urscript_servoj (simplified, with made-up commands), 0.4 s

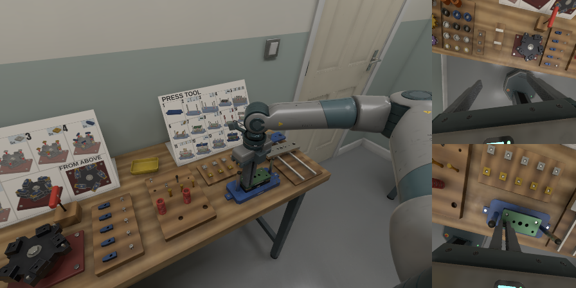R joints 92 59 -101 116 -93 81 -135, 532 -327 886, 0 0 -100, 22 -98 0, 8. L joints 111 75 -78 128 -65 111 -98, 392 401 1126, 0 0 -100, 41 -91 0, 128. Torso joints 681. Base. Camera 135 -34 1420, 73 -31 -61, -39 -92 0
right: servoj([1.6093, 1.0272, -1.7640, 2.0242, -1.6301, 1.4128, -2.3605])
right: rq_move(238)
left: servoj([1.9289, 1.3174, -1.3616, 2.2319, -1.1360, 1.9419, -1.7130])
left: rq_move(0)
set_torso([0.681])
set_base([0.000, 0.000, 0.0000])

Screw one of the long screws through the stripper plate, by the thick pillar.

right: servoj([1.6126, 1.0266, -1.7634, 2.0229, -1.6249, 1.4188, -1.3849])
right: rq_move(255)
left: servoj([1.9269, 1.3203, -1.3625, 2.2354, -1.1382, 1.9391, -1.7135])
set_torso([0.683])
set_base([0.000, 0.000, -0.0005])
